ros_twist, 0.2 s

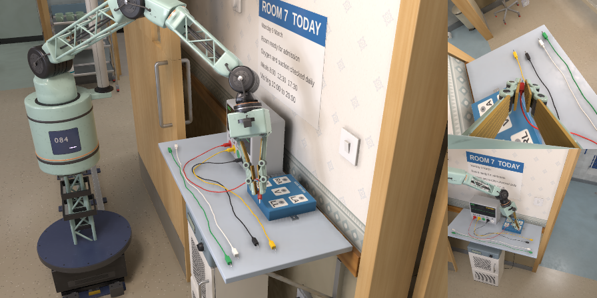R 999 573 113, 48 -5 -88, -51 -83 -23, 12. Camera 2124 82 883, -84 28 -46, 33 94 -2

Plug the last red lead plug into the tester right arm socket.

twist: {linear: {x: -0.101, y: 0.118, z: 0.024}, angular: {x: 0.48, y: 0.70, z: -0.33}}
gripper: {position: 0.000}
